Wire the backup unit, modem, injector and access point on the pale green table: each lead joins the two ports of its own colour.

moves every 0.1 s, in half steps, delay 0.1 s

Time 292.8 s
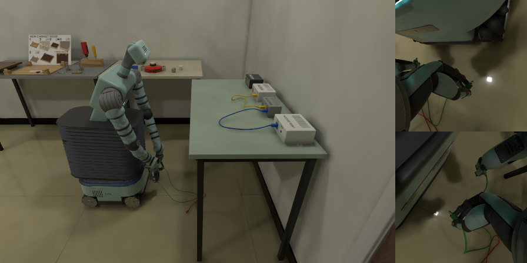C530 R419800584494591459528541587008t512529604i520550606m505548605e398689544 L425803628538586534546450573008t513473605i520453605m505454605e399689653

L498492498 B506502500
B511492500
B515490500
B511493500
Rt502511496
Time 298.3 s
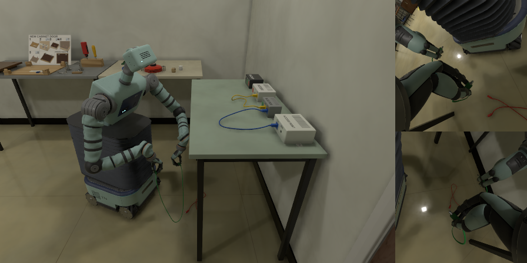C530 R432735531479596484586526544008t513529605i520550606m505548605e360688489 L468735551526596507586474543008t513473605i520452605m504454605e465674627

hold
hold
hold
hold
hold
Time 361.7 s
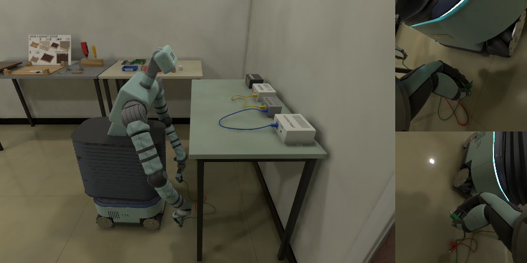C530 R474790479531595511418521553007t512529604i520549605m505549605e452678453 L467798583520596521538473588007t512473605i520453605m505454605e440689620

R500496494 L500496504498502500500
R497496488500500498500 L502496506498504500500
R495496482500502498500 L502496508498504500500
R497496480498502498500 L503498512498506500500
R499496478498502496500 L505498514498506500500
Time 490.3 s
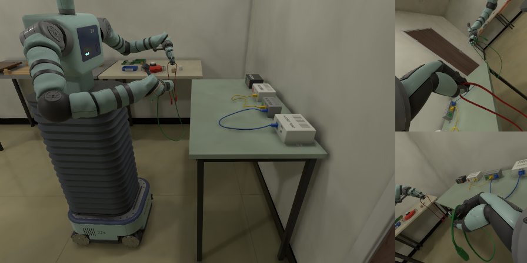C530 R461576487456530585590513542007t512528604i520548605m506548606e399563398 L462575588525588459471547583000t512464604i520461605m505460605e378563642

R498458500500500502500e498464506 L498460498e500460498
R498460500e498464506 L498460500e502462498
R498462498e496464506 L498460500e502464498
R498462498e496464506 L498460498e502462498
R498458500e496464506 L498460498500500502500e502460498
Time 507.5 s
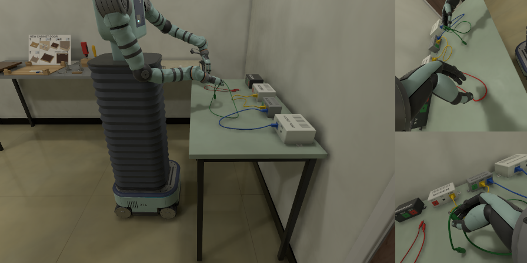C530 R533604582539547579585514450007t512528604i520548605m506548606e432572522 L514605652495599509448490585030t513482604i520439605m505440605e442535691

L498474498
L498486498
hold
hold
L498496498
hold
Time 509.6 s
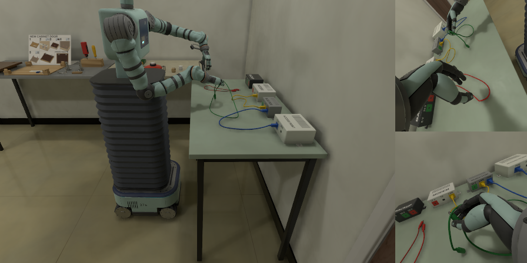C530 R533604582539547579585514450007t512528604i520548605m506548606e433596522 L514599652495599509448490585030t513482604i520439605m505440605e442539699

hold
hold
hold
hold
Re511502485
R498498500e537500446
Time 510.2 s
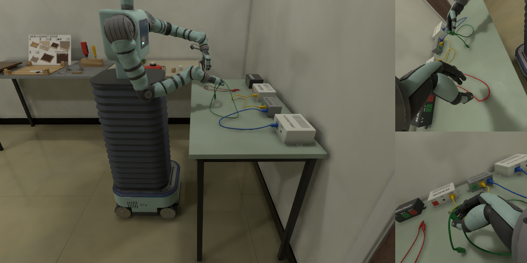C530 R533604582539547579585514450007t512528604i520548605m506548606e433597522 L514599652495599509448490585030t513482604i520439605m505440605e442539699

Re561492416
Re573478412
Re579464417
Re584452425
Re586440435
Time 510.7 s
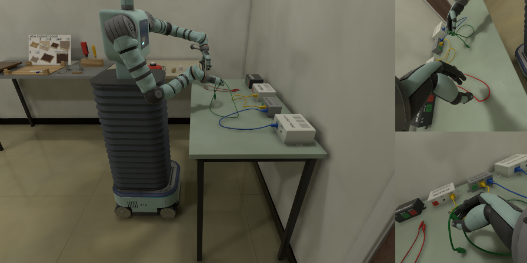C530 R533604582539547579585514449007t512528604i520548605m506548606e449593503 L514599652495599509448490585030t513482604i520439605m505440605e442539699

Re585432447
Re584422461
Re563438476
R498496496
hold
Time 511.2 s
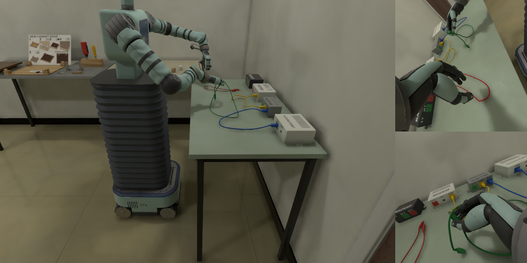C530 R533604582539547579585514449007t512528604i520548605m506548606e470576490 L514599652495599509448490585030t513482604i520439605m505440605e442539699

hold
R498498498
hold
R498496498 L498496498
Re506502500 Le502502500
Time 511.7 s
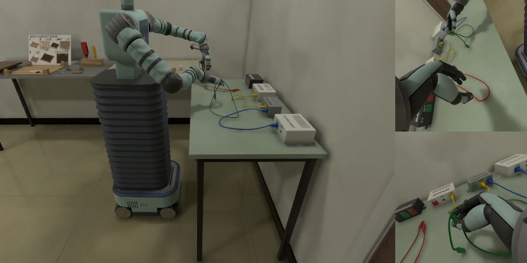C530 R533604581539547579585514450007t512528604i520548605m506548606e470575490 L514599652495599509448490585030t513482604i520439605m505440605e442539699

Re508508500 Le502506502
Re508516500 Le502508504
Re510518497 L498494500e502506504
Re512522497 Le502506504
Re512526497 L498494498e502508504
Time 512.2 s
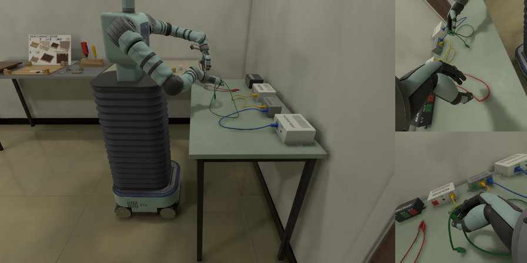C530 R533604581539547579585515450007t512528604i520548605m506548606e472578489 L514599652495599509448490585030t513482604i520439605m505440605e442540700

R498494498e514530497 Le504510504
Re516532499 Le504508504
Re516536499 Le502508504
Re518536501 Le502510504
R498494500e518538503 Le502508504
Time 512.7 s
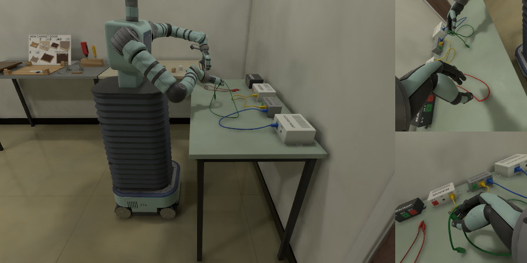C530 R533604581539547579585514450007t512528604i520548605m506548606e475587488 L514599652495599509448490585030t513482604i520439605m505440605e442542702

Re518538503 Le502506502
Re518538505 Le502506502
Re518540505 Le502504500
Re520542507 Le502502498
Re523542509 Le500500496
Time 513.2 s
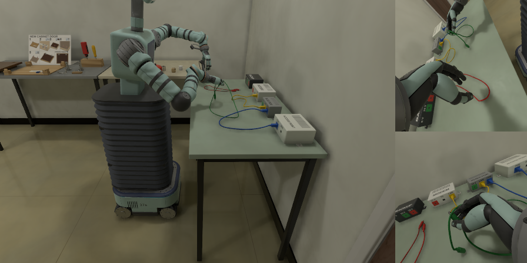C530 R533604582539547579585514450007t512528604i520548605m506548606e480598489 L514599652495599509448490585030t513482604i520439605m505440605e442543702

Re523544511 Le500494492
Re523544513 L496496500e499484488
R498496498e523544515 Le499470480
Re523542515 L496498498e500462472
R498498498e521536515 Le500472472
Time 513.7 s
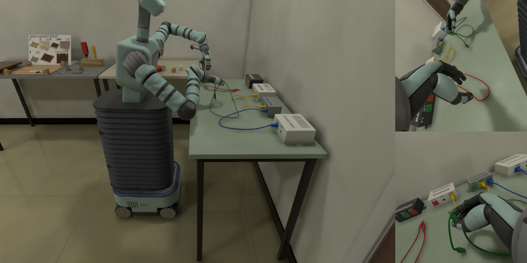C530 R533604582539547579585514450007t512528604i520548605m506548606e486610492 L514599652495599509449490585030t513482604i520439605m505440605e442537699

Re517528513 L496498498e501486480
R498498498e513522509 Le501498486
R498500500e508518508 L496498500
Re506512506
hold
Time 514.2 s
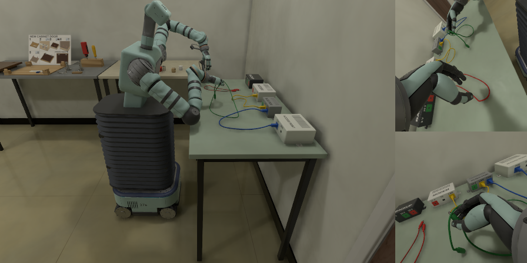C530 R533604582539547579585514450007t512528604i520548605m506548606e491618496 L514599652495599509448490585030t513482604i520439605m505440605e440532693

hold
hold
hold
hold
R498500500498498502500
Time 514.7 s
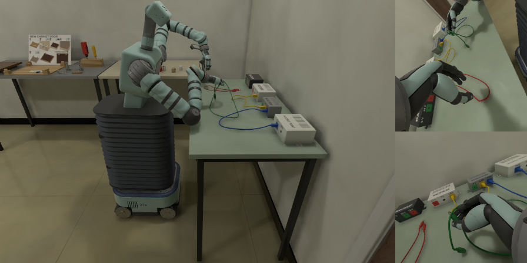C530 R533604582539547579585514450007t512528604i520548605m506548606e491619496 L514599652495599509448490585030t513482604i520439605m505440605e440532692

R500502502494494502500e500504504
R502504504486488507500
R504508508480482509500
R505508512478478509500
R505508512477478511500
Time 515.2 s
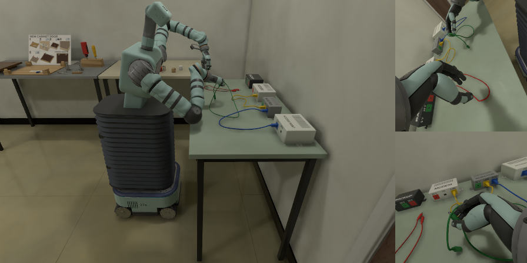C530 R534606584528558577590514458007t512528604i520548605m506548606e493617497 L514599652495599509448490585030t513482604i520439605m505440605e440532692

R505508514476480509500
R505512516478482507500
R505516520478484507500
R505518524476486507500
R505520526476486507500
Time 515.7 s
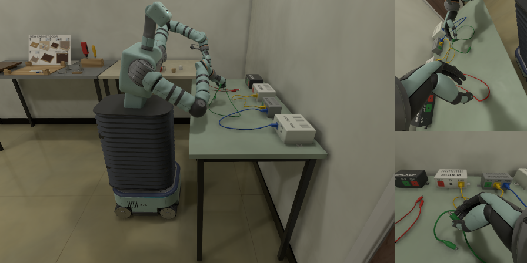C530 R535611588509575565595514471007t512528604i520548605m506548606e499610500 L514599652495599509448490585030t513482604i520439605m505440605e440532692

R506522528476486507500
R508522528476488505500
R508522528476488505500
R506522528476488505500
R505522526476488503500
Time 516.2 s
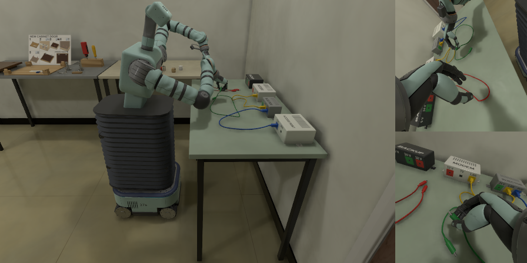C530 R537618596497589546597514480007t512528604i520548605m506548606e503603510 L514599652495599509448490585030t513482604i520439605m505440605e440532692

R505518522476488503500
R503514518476488503500
R501512514474488503500
R501508510470488504500
R498508508468488502500
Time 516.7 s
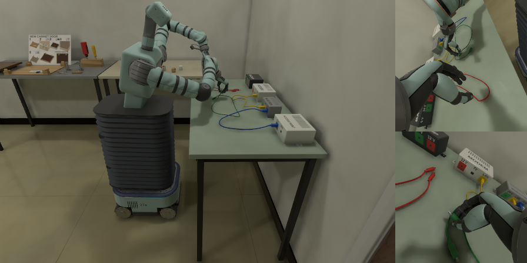C530 R539624601489597521598514488007t512528604i520548605m506548606e504597522 L514599652495599509448490585030t513482604i520439605m505440605e440532692

R498508508468488502500
R498508508470488502500
R498506508472490502500
R498504504478492501500
R498502498486494501500
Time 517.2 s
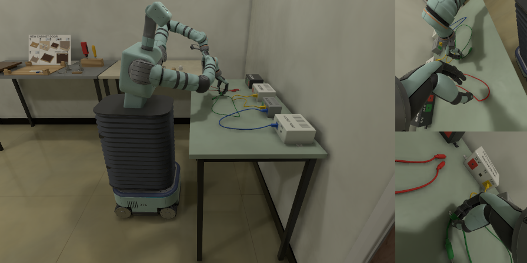C530 R539627603486599491599514494007t512528604i520548605m506548606e503591534 L514599652495599509448490585030t513482604i520439605m505440605e440532692

R497500490
R497498482
R496496472
R496496466
R496498464
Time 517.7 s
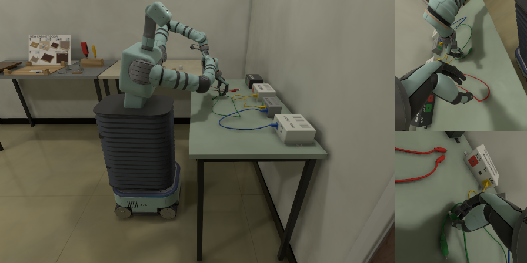C530 R539628598486598487599514496007t512528604i520548605m506548606e504591533 L514599652495599509448490585030t513482604i520439605m505440605e440532692

R496496464
R496496466
R496498470
R497496478
R497496486
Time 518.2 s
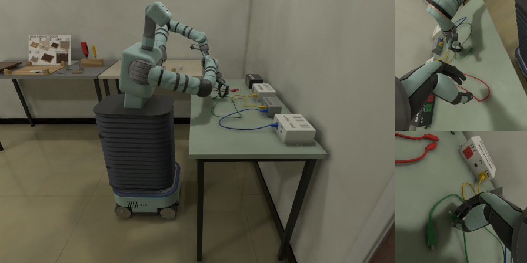C530 R538628590486598487599514496007t512528604i520548605m506548606e506593524 L514599652495599509448490585030t513482604i520439605m505440605e440532692

R498498492
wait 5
L496496498
hold
hold
R496496492 L496496498
R495498488502498498500
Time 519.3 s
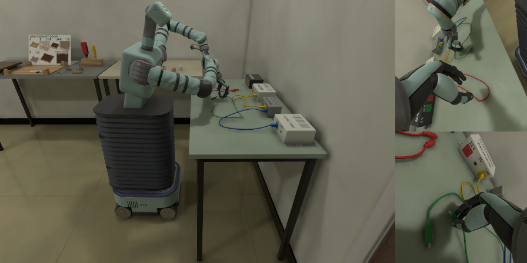C530 R538628589486598487599514496007t512528604i520548605m506548606e506593523 L514599652495599509448490585030t513482604i520439605m505440605e440532692

R493500480506494496500
R492500472506492496500
R490500468508490496500
R490500468508490496500
R490500472506492498500
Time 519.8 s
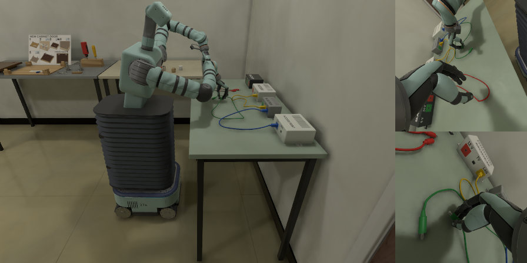C530 R537629584490599491599510502007t512528604i520548605m506548606e506596514 L514599652495599509448490585030t513482604i520439605m505440605e440532692

R493502480506494498500
R495504488504496498500
R498504492504498498500
R498506494506500498500
R496508494506502496500
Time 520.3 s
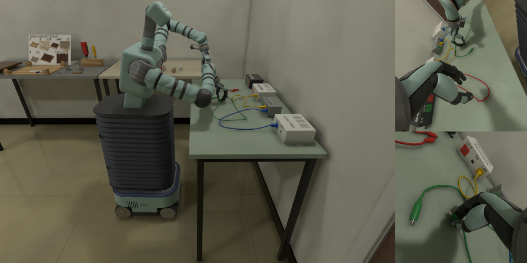C530 R536630579493600496599508508007t512528604i520548605m506548606e504600506 L514599652495599509448490585030t513482604i520439605m505440605e440532692

R496508494506502498500
hold
R498498498
hold
hold
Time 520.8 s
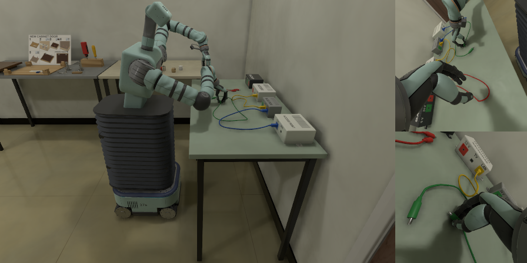C530 R536632579494600499600506507007t512528604i520548605m506548606e503602504 L514599652495599509448490585030t513482604i520439605m505440605e440532692

R498498498t501506498i499497499m500497498
Rt500501500i500499500m500499500
Rt500499500i500501500m500501500
Rt500499500i500502500m500502500
Rt500498500i500503500m500503500
Rt500497500i500503500m500503500
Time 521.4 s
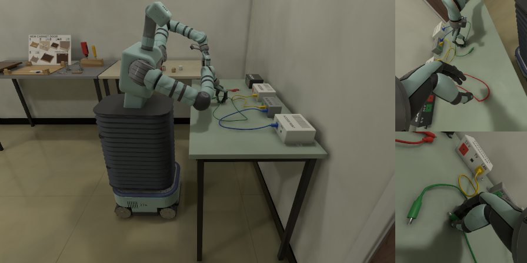C530 R536632579494600499600506507011t512526605i520550605m506549606e503602504 L514599652495599509448490585030t513482604i520439605m505440605e440532692

Rt500492500i500508500m500509500
Rt500494500
Rt500496500
hold
Rm499501500
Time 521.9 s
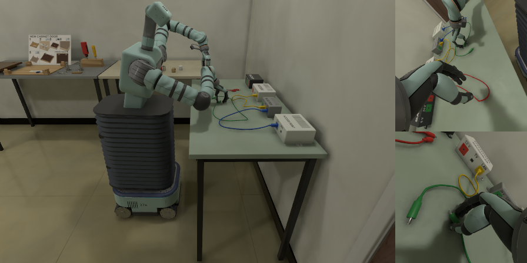C530 R536632579494600499600506507025t512520605i520558605m506558606e503602504 L514599652495599509448490585030t513482604i520439605m505440605e440532692

hold
R498492498
R498484498t501501500
R498470498500500498500
R498452498
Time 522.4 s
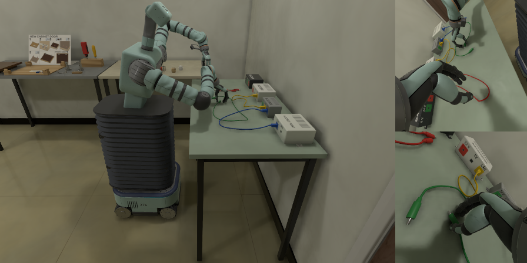C530 R536631579494600499600506507026t512519605i520558605m505559606e503602504 L514599652495599509448490585030t513482604i520439605m505440605e440532692

R498442496500496500500
R496440492500492500500
R493442482498484500500
R490446470496468498500
R486448459496454498500
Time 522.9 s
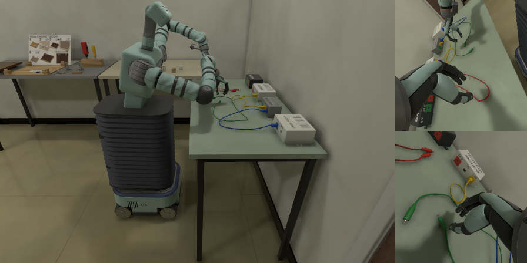C530 R535617577495600498599505514026t513520605i520558605m505559606e506593503 L514599652495599509448490585030t513482604i520439605m505440605e440532692

R483448449494446498500
R483450447494444496500
R483452449494446496500
R488460459494456498500
R490472472496470498500
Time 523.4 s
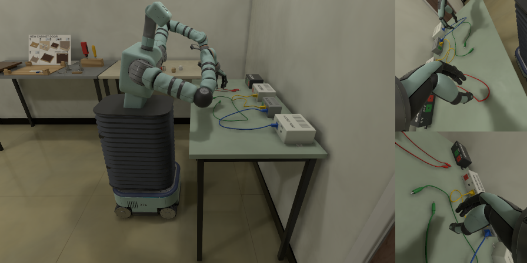C530 R531604564501600492581504559026t513520605i520558605m505559606e504591487 L514599652495599509448490585030t513482604i520439605m505440605e440532692

R495484484498484500500
R498492494500494500500e496510500
hold
hold
hold
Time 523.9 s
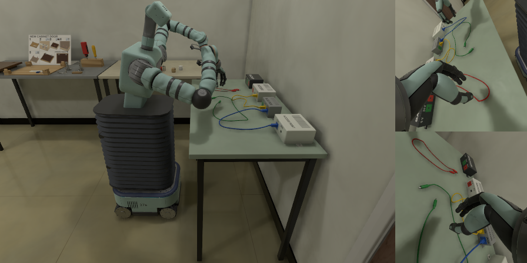C530 R530600560503600491571504570026t513520605i520558605m505559606e503591484 L514599652495599509448490585030t513482604i520439605m505440605e440532692

B504501501
B515503503
B529505506
R508504500 L508504502500500502500 B539507509
B540507509
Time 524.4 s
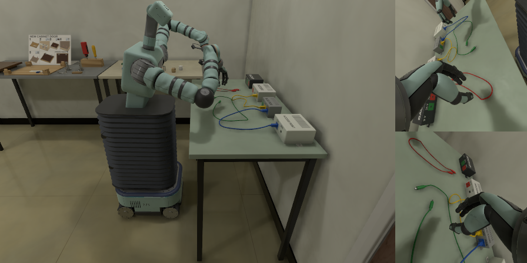C530 R536599562504600491570504571026t513520605i520558605m505559606e510591486 L518598654496600509448490585030t513482604i520439605m505440605e446533694

L502498500 B532506507
B518504504
hold
hold
hold
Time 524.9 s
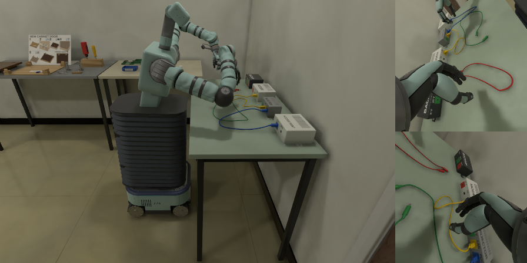C530 R552600568503600491569505572026t513520605i520558605m505559606e526591490 L533600659494599509446490583030t513482604i520439605m505440605e456531696

hold
hold
hold
hold
hold
